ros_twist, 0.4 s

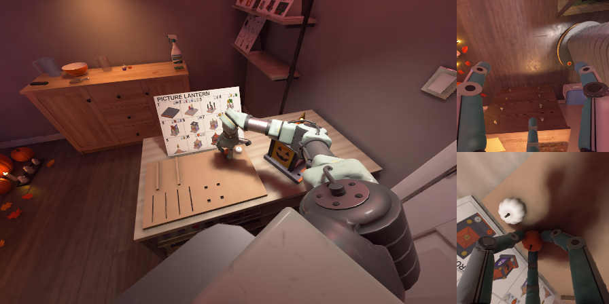R 537 -427 41, 22 -10 -97, -9 99 -12, 32, tips 0 -25 147, 21 12 147, -20 11 146. L 308 503 277, 0 0 -100, 0 -100 0, 142, tips 0 82 147, 71 -41 147, -71 -41 147. Base. Head -40 46. Camera 86 -51 643, 53 -45 -72, -65 -76 0

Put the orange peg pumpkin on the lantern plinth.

right_twist: {linear: {x: -0.004, y: -0.001, z: 0.051}, angular: {x: 0.00, y: 0.00, z: 0.01}}
right_gripper: {position: 0.017}
right_thumb: {thumb_x: 0.000, thumb_y: 0.000, thumb_z: 0.000}
right_index: {index_x: -0.003, index_y: 0.000, index_z: -0.001}
right_middle: {middle_x: 0.000, middle_y: 0.000, middle_z: 0.000}
left_twist: {linear: {x: 0.000, y: 0.000, z: 0.000}, angular: {x: 0.00, y: 0.00, z: 0.00}}
left_gripper: {position: 0.142}
left_thumb: {thumb_x: 0.000, thumb_y: 0.000, thumb_z: 0.000}
left_index: {index_x: 0.000, index_y: 0.000, index_z: 0.000}
left_middle: {middle_x: 0.000, middle_y: 0.000, middle_z: 0.000}
cmd_vel: {linear: {x: 0.000, y: 0.000}, angular: {z: 0.000}}
head: {pan: 0.00, tilt: 0.00}
